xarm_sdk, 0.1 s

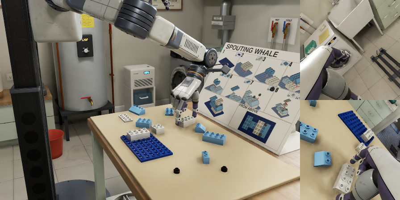R 450 -448 35, 0 0 -100, -88 -47 0, 52, tips 15 1 124, 15 93 125, 7 44 74, -10 41 66, -22 39 60. L 561 255 400, 0 0 -100, -100 0 0, 96, tips 15 12 123, 21 -106 124, 4 -106 125, -13 -107 122, -28 -104 102. Base. Camera 93 -1267 390, 25 92 -31, 96 -27 0
right.set_servo_cartesian([450.2, -447.7, 35.5, -180.0, 0.1, -61.7])
right.set_gripper_position(460)
right.move_thumb(15.0, 1.4, 124.2)
right.move_index(15.2, 92.6, 125.5)
right.move_middle(6.5, 44.0, 73.9)
right.move_ring(-10.2, 40.6, 66.2)
right.move_little(-21.6, 38.7, 59.8)
left.set_servo_cartesian([560.7, 255.2, 399.9, 180.0, 0.0, -89.9])
left.set_gripper_position(850)
left.move_thumb(15.1, 12.0, 123.1)
left.move_index(21.1, -105.7, 124.2)
left.move_middle(4.0, -106.2, 125.3)
left.move_ring(-12.5, -106.9, 121.5)
left.move_little(-28.1, -104.4, 102.2)
base.move(0.0, 0.0, 0.0)

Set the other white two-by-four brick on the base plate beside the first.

right.set_servo_cartesian([450.2, -447.7, 29.5, -179.9, 0.0, -61.7])
right.set_gripper_position(462)
right.move_thumb(15.0, 1.3, 124.3)
right.move_index(14.4, 93.5, 125.3)
right.move_middle(6.5, 44.0, 74.0)
right.move_ring(-10.2, 40.6, 66.3)
right.move_little(-21.3, 38.7, 59.8)
left.set_servo_cartesian([560.5, 255.3, 400.0, 180.0, 0.0, -89.9])
base.move(0.1, 0.0, 0.0)
